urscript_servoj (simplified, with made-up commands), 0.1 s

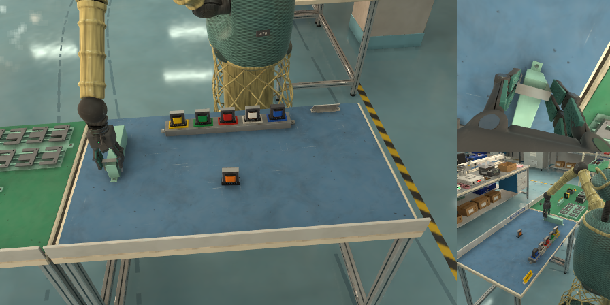R joints 141 39 -13 93 -31 -40 -7, 674 -656 68, 0 -1 -100, -10 -100 1, 59. Torso joints 614. Base. Camera 1687 -350 1027, -71 8 -70, 15 99 -4
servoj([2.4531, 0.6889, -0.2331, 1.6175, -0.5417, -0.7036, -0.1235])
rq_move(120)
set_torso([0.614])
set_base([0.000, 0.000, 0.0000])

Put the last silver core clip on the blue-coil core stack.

servoj([2.5051, 0.6752, -0.2496, 1.6245, -0.5321, -0.7431, -0.1303])
rq_move(142)
set_base([0.000, 0.000, 0.0004])
